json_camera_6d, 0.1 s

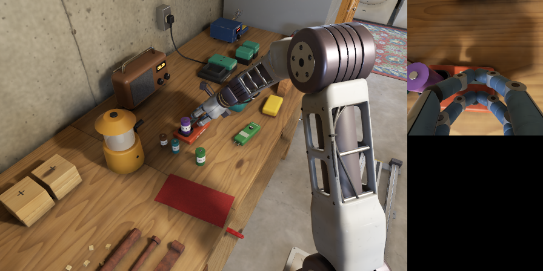R -21 -67 1030, -57 33 75, 49 -60 63, 0, tips 18 -6 147, 18 6 147, -18 8 146, -18 -5 146. Camera 722, 1 -72 -70
{"arm": {"position": [-0.021, -0.067, 1.030], "rotation": [-0.662, -0.727, -0.183, 0.488, -0.603, 0.632], "gripper": 0.000, "thumb": [0.018, -0.006, 0.147], "index": [0.018, 0.006, 0.147], "middle": [-0.018, 0.008, 0.146], "ring": [-0.018, -0.005, 0.146]}}

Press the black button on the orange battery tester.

{"arm": {"position": [-0.021, -0.076, 1.021], "rotation": [-0.662, -0.727, -0.183, 0.488, -0.603, 0.631], "gripper": 0.005, "thumb": [0.018, -0.016, 0.147], "index": [0.018, 0.014, 0.147], "middle": [-0.018, 0.016, 0.146], "ring": [-0.018, -0.014, 0.146]}}
